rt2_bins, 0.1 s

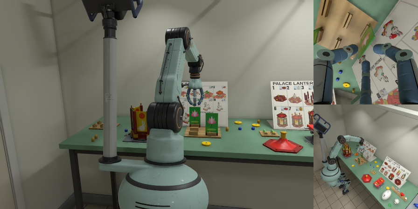R 513 -66 961, 0 0 -100, 100 5 0, 34, tips 0 -25 146, 21 12 146, -21 13 147. Base. Camera -925 -195 1274, 95 24 -21, 24 -97 -4

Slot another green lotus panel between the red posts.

0 129 128 124 128 128 126 210 128 130 128 126 127 128 130 127 128 128 128 128
